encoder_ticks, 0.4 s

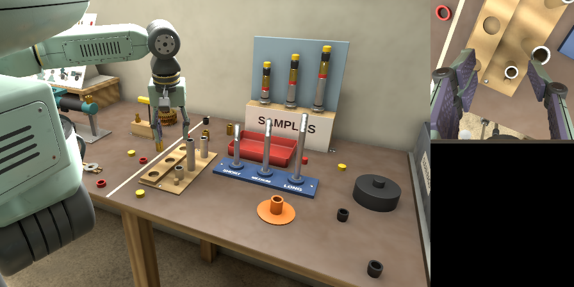R joints -73 108 78 118 78 90 106, 660 94 889, 13 8 -99, 46 -89 -1, 57. Torso joints 572. Base. Camera 66 -329 1236, 79 39 -47, 44 -90 -1
1217,3272,2935,3390,2930,3071,3251,57,572,0,0,2048

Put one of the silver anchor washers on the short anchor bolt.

1083,3272,2949,3424,3010,3077,3156,57,572,0,0,2048
